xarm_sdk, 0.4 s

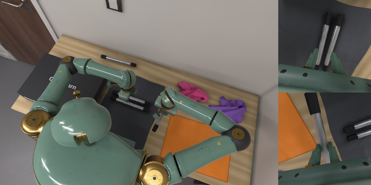R 411 -208 893, 1 0 -100, 14 99 0, 21. L 425 3 890, 0 -1 -100, 100 0 0, 35. Base. Camera 61 -181 1838, 39 13 -91, 36 -93 2
right.set_servo_cartesian([410.7, -208.1, 892.9, 179.8, 0.4, 171.9])
right.set_gripper_position(164)
left.set_servo_cartesian([424.6, 3.5, 889.7, 179.9, 0.6, 90.0])
left.set_gripper_position(272)
base.move(0.0, 0.0, 0.0)

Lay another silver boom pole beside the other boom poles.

right.set_servo_cartesian([417.1, -200.6, 901.2, 179.2, 0.5, 156.1])
right.set_gripper_position(88)
left.set_servo_cartesian([462.5, 44.4, 924.5, 179.9, 0.1, 90.0])
left.set_gripper_position(311)
base.move(0.0, 0.1, 0.0)
